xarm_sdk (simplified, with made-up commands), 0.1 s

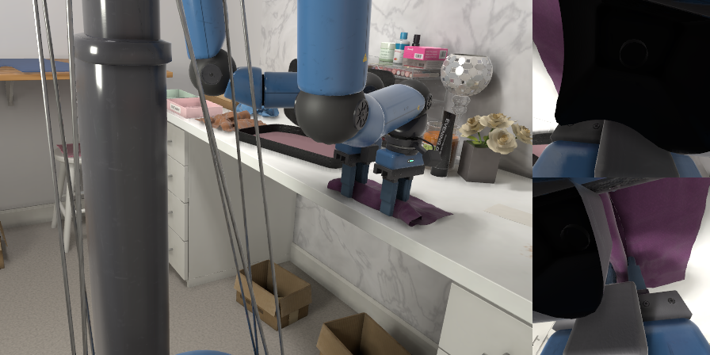R 406 -76 765, -1 0 -100, 100 1 -1, 25. L 397 39 765, -1 0 -100, -100 -1 1, 24. Base. Camera -302 -709 1126, 50 80 -32, 86 -51 6
right.set_servo_cartesian([406.1, -76.1, 765.3, -179.7, 0.0, 90.8])
right.set_gripper_position(223)
left.set_servo_cartesian([396.5, 38.9, 764.5, 179.7, 0.1, -89.2])
left.set_gripper_position(219)
base.move(0.0, 0.0, 0.0)

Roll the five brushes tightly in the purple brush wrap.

right.set_servo_cartesian([412.2, -76.2, 765.0, -179.8, -0.1, 90.5])
right.set_gripper_position(211)
left.set_servo_cartesian([401.7, 38.9, 764.2, 179.6, 0.0, -89.4])
left.set_gripper_position(207)
base.move(0.0, -0.2, 0.0)
